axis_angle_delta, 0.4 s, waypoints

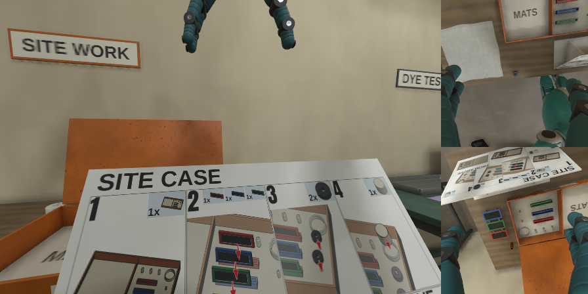R 438 -27 450, 0 0 -100, 0 100 0, 126, tips 0 -75 146, 12 74 147, -12 74 147. L 384 414 553, 4 0 -100, 0 -100 0, 126, tips 0 75 145, 12 -74 147, -12 -74 147. Base. Head 0 5. Camera 200 0 306, 100 0 -9, 0 -100 0

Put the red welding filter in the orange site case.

right position: 0.0 0.0 0.0; rotation: -0.29 0.35 -0.89 0.4
left position: 0.1 0.0 -0.1; rotation: 0.26 0.96 0.05 0.1
base: 7.0 -4.4 8.6
head: 0.0 0.1
